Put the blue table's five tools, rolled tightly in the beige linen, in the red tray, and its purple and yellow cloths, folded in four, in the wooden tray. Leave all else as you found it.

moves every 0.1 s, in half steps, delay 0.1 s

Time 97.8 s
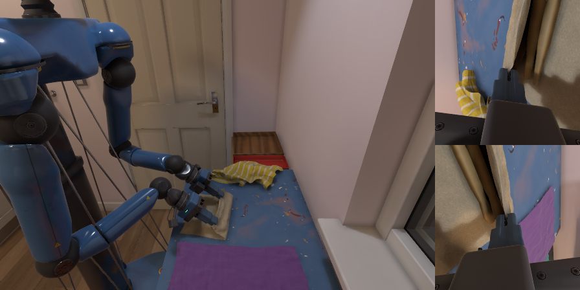C530 R490664390579561489560420492002e392631335 L496664425579561488440580509002e379627472

R492506500500500494500 L494506500
R498500500 L498502500
hold
hold
R500500500
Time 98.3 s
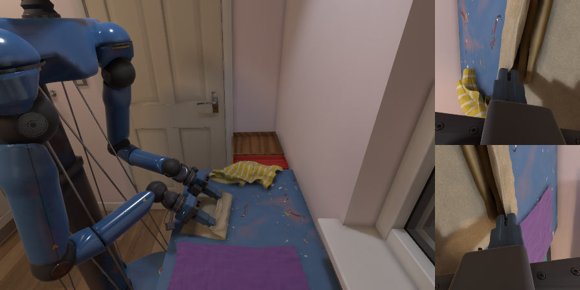C530 R489665390581558489557418492002e391630334 L495665426581558488443582509002e378626473

R496502500 L496502502500500498500
R492506500 L490504502
R490506500498502498500 L490504500
R492504500 L492504500500500498500
R494502500500500498500
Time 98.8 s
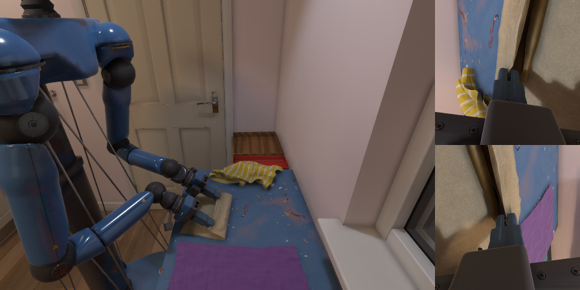C530 R487666391582557488556418492002e391630334 L492666426582557488444582508002e377625475

R496502500500498498513 L498502502500498498513
hold
L498500500
hold
hold
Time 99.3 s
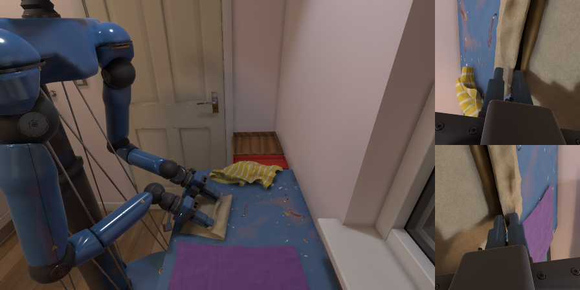C530 R486666391582556489556417493015e391630333 L492666426582556488445583508015e377625476

hold
hold
hold
hold
R494498500500500502500 L494498500500502502500
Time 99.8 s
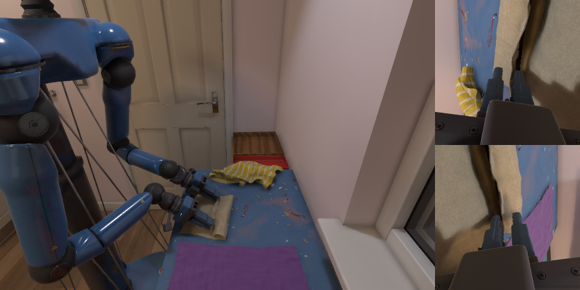C530 R486666391582556489556417493015e391630333 L492666426582556488445583508015e377625476

R488496503502500506503 L488496503500502506503
R482492503502500506500 L482492503500500506500
R478488503500500506505 L478488503500500506505
R480486503500500506500 L480486503500500506500
R486484503500500508500 L486484503500500506500
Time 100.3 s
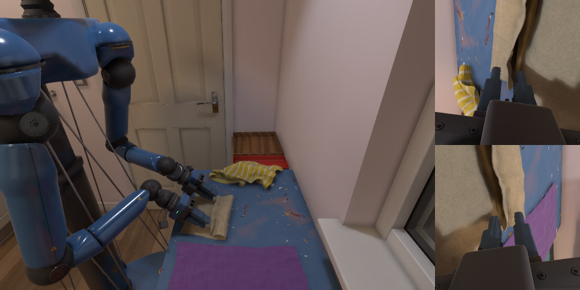C530 R482664391579560489560420492020e391630331 L487664427579560488440580509020e375624478

R492482502501502512500 L492484502503498512500
R496480502503502516500 L498482500503498516500
R500476500503500516500 L500476500503500518500
R500472500503498518504 L500472500503500518504
R500468500503500518500 L502468498503500518500
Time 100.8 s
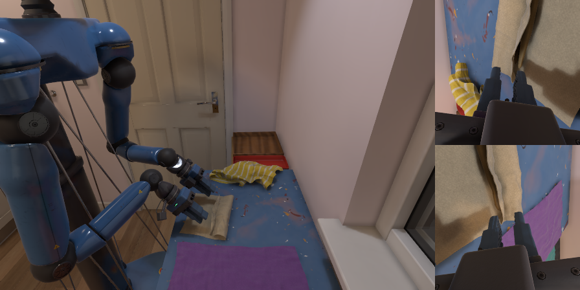C530 R480658392569572490571430490020e392631335 L486658427569571490429570510020e378626474

R502468500503500516500 L502468500503500516500
R502480500500500510500 L502480500500500510500
L502492500500500504500
R500500500500500500500
hold
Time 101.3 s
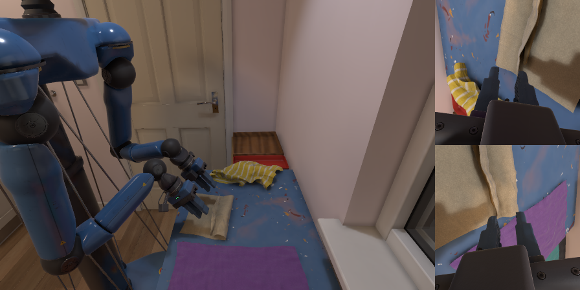C530 R481653392563577491576436490024e394631339 L487653427563577490424564511024e382628471

hold
hold
R511500477500500506503
R522498457503500512505
R526498451503502514500
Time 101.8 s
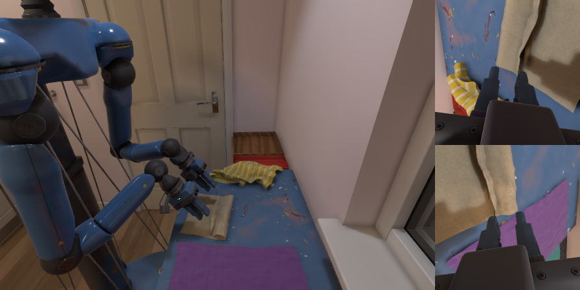C530 R483653387560580492579440489024e393631339 L487653427563577490424564511024e382628471

R526500451501500512508 L500500498500500502512
R526498451501500512500 L506502492503500512500
R526498453503500514500 L511504481503500522524
R526498453503500514500 L515504477505500528500
R526500451501500512505 L515504477505500530516
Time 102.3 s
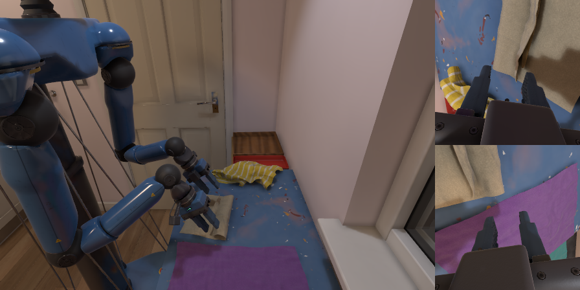C530 R490653373549587494586451488032e395632345 L489654423552585492416552512048e393631465

R526500451501502512500 L513502477503500530500
R524498451501502514503 L513500477503500530512
R524496451501500514500 L513500477503500528500
R522498455503500512500 L513502479505500528512
R513500473 L513500479505500530500
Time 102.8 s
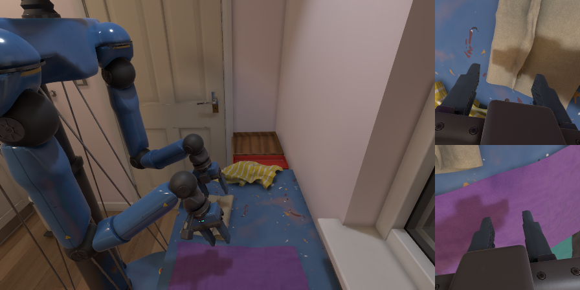C530 R497653360538592495592462487040e404632349 L492654417526596496405527514084e413632453

R504500492 L511498479503500526500
R500498500498500500500 L505498488503500516500
hold
hold
hold
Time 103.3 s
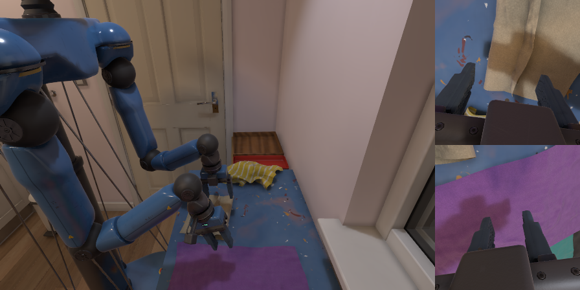C530 R498653359537593495592463487040e405632349 L494654414513599498402513514084e422631449

L501512486500500504500
L503524474500500510500
L503528472501500512500
L503528476501500512497
L499526484503498512500
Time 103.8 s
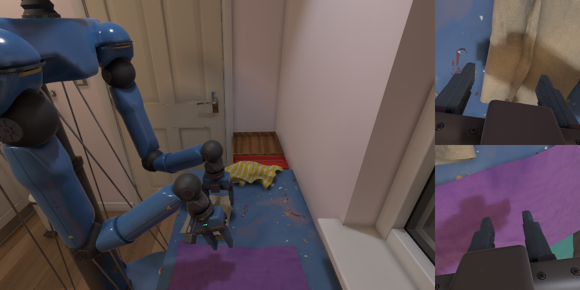C530 R498653359537593495592463487040e405632349 L495660409505600499401505514084e426630446

L498526490502498510500
L500528494500500506500
L500530498
L500530500
L498530502
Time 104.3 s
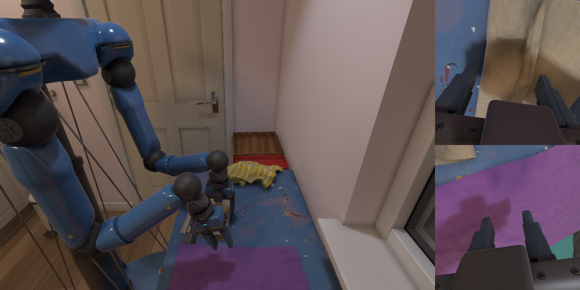C530 R498653359537593495592463487040e405632349 L495668407500600500401500514081e427629445

L498524502
L500514500500500500497
L502506498
hold
L504500500
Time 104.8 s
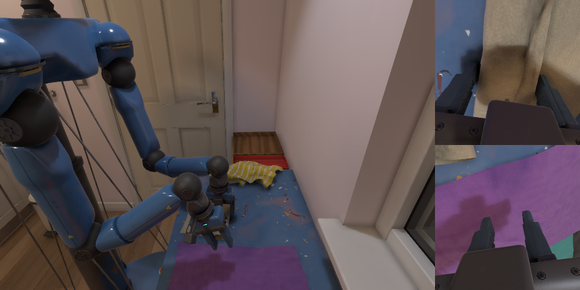C530 R498653359537593495592463487040e405632349 L495672407500600500401500514078e426630446

L504500500500500500497
L504498500
L504498500500500500497
L506500500
L506500500500500500497
